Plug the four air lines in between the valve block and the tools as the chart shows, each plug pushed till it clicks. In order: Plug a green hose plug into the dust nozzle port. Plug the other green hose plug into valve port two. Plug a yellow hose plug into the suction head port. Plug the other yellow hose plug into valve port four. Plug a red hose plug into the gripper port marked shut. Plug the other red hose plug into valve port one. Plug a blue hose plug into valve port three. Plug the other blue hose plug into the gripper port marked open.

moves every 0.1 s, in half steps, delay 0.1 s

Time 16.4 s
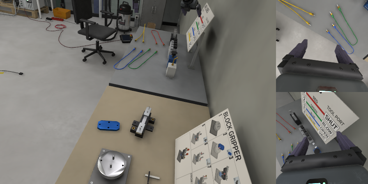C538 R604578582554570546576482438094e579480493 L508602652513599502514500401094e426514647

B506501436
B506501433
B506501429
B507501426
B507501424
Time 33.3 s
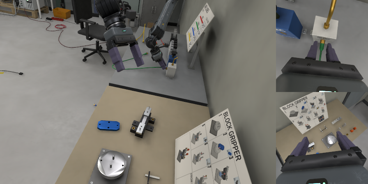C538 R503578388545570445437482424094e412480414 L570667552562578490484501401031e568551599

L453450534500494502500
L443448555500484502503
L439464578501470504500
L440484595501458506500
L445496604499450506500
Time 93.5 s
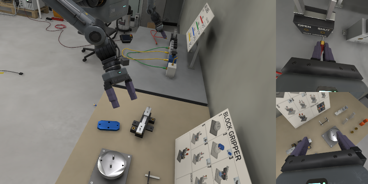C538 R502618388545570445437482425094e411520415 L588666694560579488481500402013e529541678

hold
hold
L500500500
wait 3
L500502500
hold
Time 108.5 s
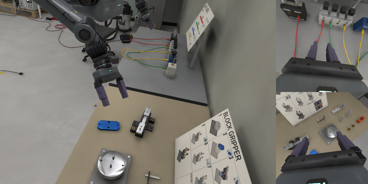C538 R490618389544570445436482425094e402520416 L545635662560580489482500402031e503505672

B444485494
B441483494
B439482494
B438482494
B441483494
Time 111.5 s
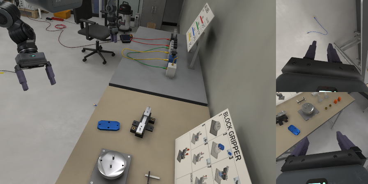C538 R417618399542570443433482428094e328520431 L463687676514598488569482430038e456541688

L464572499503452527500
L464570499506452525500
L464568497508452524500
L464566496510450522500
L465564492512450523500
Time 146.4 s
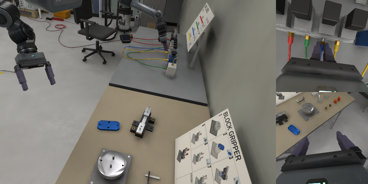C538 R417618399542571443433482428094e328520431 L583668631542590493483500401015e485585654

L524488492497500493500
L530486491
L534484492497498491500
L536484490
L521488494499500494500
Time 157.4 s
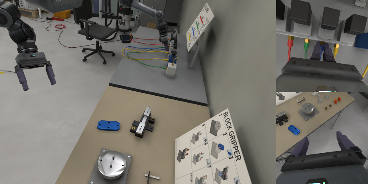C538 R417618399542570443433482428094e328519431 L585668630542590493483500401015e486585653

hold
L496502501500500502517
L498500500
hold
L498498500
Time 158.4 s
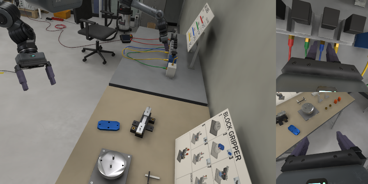C538 R417618399542570443433482428094e328519431 L585667630542591493483500401032e486584653

L475450506
L451434513
L426428517500500500500
L409434522498496500500
L400446524494492499500
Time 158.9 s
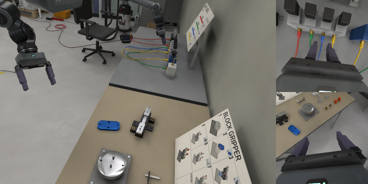C538 R417618399542570443433482428094e328519431 L574653633542590493483500401032e478576668

L398460524490480500500
L399470520484468501512
L405478517476460500500e463360526
L411484518472454499500e466378510
L415490521472450499500
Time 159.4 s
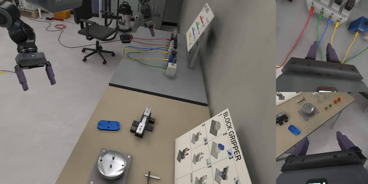C538 R417618399542570443433482428094e328519431 L547642639545589493506489401038e465542684

L415496521471450501500
L417500519472452499500
L417504519472454499500
L418508517470454499500
L419512520470452499500
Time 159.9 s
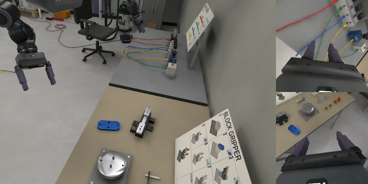C538 R417618399542570443433482428094e328519431 L523641644550586491549464421044e456521684

L419518520472452499500
L421520518470454499500
L422522516469456501500
L421526518469456501500
L421528518468454498500
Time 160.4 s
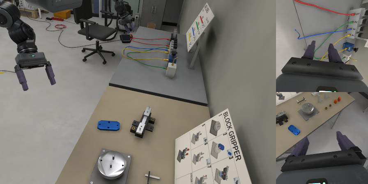C538 R417618399542570443433482428094e328519431 L501646649554583491576446464044e451518685

L422526516468456498500
L424528517468456498500
L426532517467456500500
L430542516465456500500
L436550515466456498500
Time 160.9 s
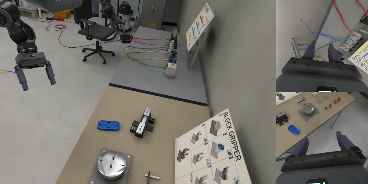C538 R417618399542570443433482428094e328519431 L479654654559580490580443516044e453529688

L447560513466458498500
L457570511465458500500
L470578507465458500500
L481580503465458500500e501608484
L492582501463458501500e488590486
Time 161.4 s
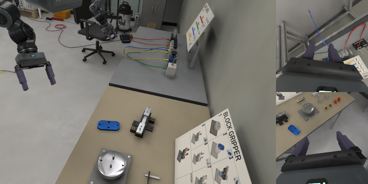C538 R417618399542570443433482428094e328519431 L466671658564576488563457564044e458560687

L500584502463458501500e481582484
L508586499463458501500
L513592498463460501500
L515602497467464500500
L513610498473472501500
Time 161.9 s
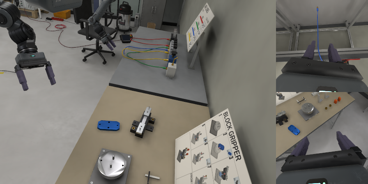C538 R417618399542570443433482428094e328519431 L466693658568572488535483592044e454584682

L513612498484482501500
L513608498494492501500
L513592498e474566453
L508570499
L506536501
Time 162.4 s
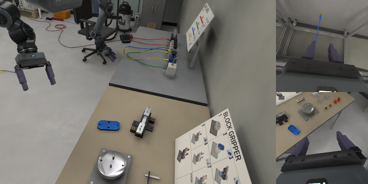C538 R417618399542570443433482428094e328520431 L470725657570570487518501598044e444606669

hold
L499500504
hold
L500502498
R500506500e500506500 L500506498e502506500
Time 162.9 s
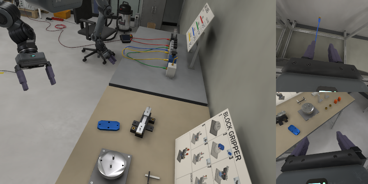C538 R417618399542570443433482428094e328520431 L471730657570570488517500598044e442610667

R500516500e500518500 L500516500e504516501
R500528500e500528500 L500528502e502526500
R500538500e500538500 L500538500e500536500
R500548500e500546498 L500548500e496544497
R500552500e501550496 L500552500e495550495
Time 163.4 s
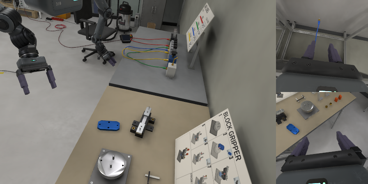C538 R417624399542570443433482428094e328526431 L471736657570571488517500598044e442616666

R500548500e500546498 L500548500e497546495
R500544500e500542500 L500544500e500542500
R500540500e500540500 L500540500e502540502
R500540500e500542500 L500540500e502540502
R500540500e500542500 L500540500e502540500
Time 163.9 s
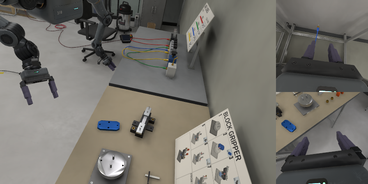C538 R417636399542570443433482428094e328539430 L471748657570571488517500598044e441629665

R500542500e500542500 L500542500e500540500
R500542500e500540500 L500542500e500540500
R500544500e500542500 L500542500e500542500
R500542500e500544500 L500544500e500542500
R500542500e498542500 L500542500e502542500
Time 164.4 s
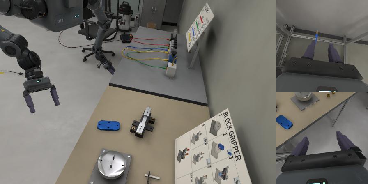C538 R417649399542570443433482428094e328550430 L471761657570571488517500598044e441640665

R500540500e500540500 L500540500e502540500
R500540500e500540500 L500540500e500538502
R500538500e500538502 L500538500e502538502
R500530500e499532504 L500530500e507532507
R500520500e499522504 L500520500e507520507
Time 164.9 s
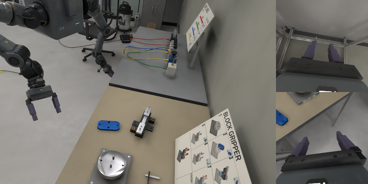C538 R417660399542570443433482428094e328562431 L470772657570571488517500598044e442652666

hold
L500502500
hold
hold
hold
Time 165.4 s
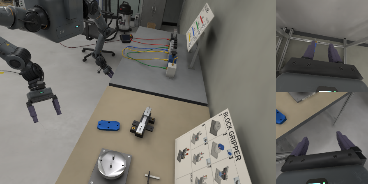C538 R417662399542570443433482428094e328564431 L471775657570570488517500598044e442655667

L530516483499498504500
L561532464497496506500
L584540452497496506500
L588540451497496508500
L582530464e532512467
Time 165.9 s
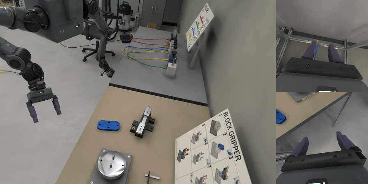C538 R417663399542570443433482428094e328564431 L482781650568572488515502599044e446657663

L569516480e529508473
L550508491
L532504494500500500460
L515500497500500500460
L504500499500500500460
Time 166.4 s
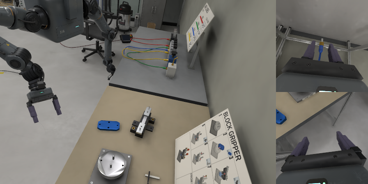C538 R417663399542570443433482428094e328564431 L498785645567574488514503599044e452659656

hold
L500500500500500500464
hold
hold
hold
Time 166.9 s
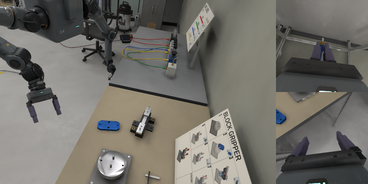C538 R417663399542570443433482428094e328564431 L499785644567574488514503599015e452659656

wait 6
L498500500
hold
hold
hold
L473488505
L443472514
L431448532504504501500
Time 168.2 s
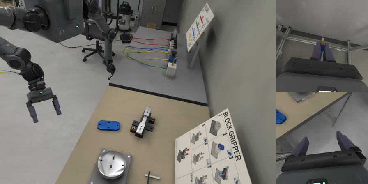C538 R417663399542570443433482428094e328564431 L497784644567574488514503599015e452658658

L441426544508508499500
L469418549521518496500e523434553
L490422545534530494500
L501432537540536493500
L502442535542538493500
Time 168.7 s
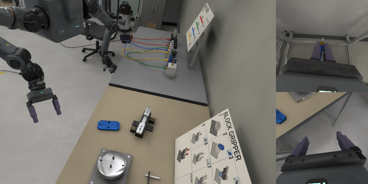C538 R417663399542570443433482428094e328565431 L484765655566574491527487595015e456642672

L500446533542538495500
L502446533542536495500
L504446533542536495500
L502446533541538497500
L502444533541538499500
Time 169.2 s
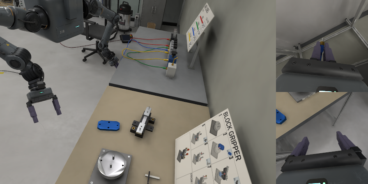C538 R417663399542570443433482428094e328564431 L485750665567574497556452568015e459628679

L500446533541536499500
L500446533541536499500
L501446531543536500500
L502446533543536500500
L502446533540536501500
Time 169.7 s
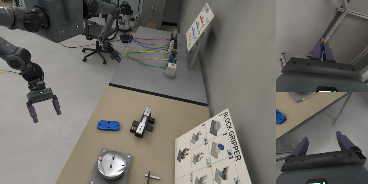C538 R417663399542570443433482428094e328565431 L485734674567574503572434521015e460613684

L502446533540536501500
L502446533542536502500
L500446533542536504500
L500446533542536506500
L502446533542536506500
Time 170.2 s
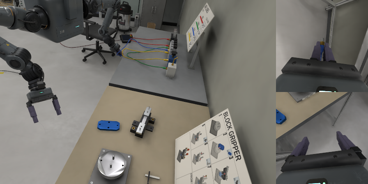C538 R417663399542570443433482428094e328565431 L485719683568573509571437469015e458598688

L502444533542536506500
L500444533542536506500e483442503
L500446533541536508500
L501446531541536508500
L500444533541536508500
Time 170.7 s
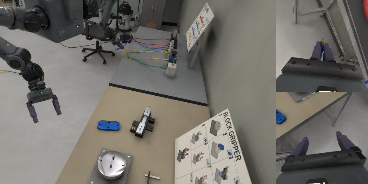C538 R417663399542570443433482428094e328565431 L485704692568572515556464425015e455581688

L501438537541534508500
L501434539537532509500
L501436539527522507500
R500500500 L502444533516512503500
L501466518506506501500
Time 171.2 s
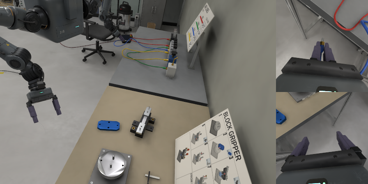C538 R417663399542570443433482428094e328565431 L485687702567571521532497405015e452564685

hold
hold
hold
L500500502
hold
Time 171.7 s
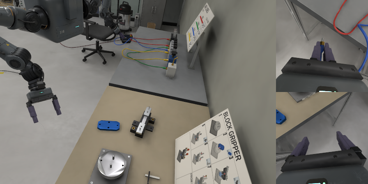C538 R417663399542570443433482428094e328564431 L485683704568571521529500404015e452560683

R500496500 L500496500
R500488500e500488500 L500486500e496484501
R500476500e500476498 L500474500e498472502
R500466500e500464498 L500466500e500464502
R500456500e500458502 L500458498e500456500
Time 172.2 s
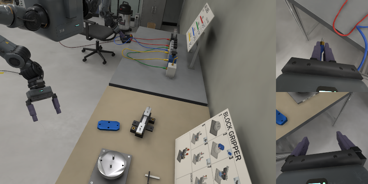C538 R417660399542570443433482428094e328561431 L485680704568571521529500404015e451557683

R500446500e499450504 L500448500e499446496
R500450500e499452504 L500448500e499448496
R500456500e500458502 L500456500e500456498
R500464500e500462500 L500464500e500462500
R500466500e500464498 L500466500e500464502
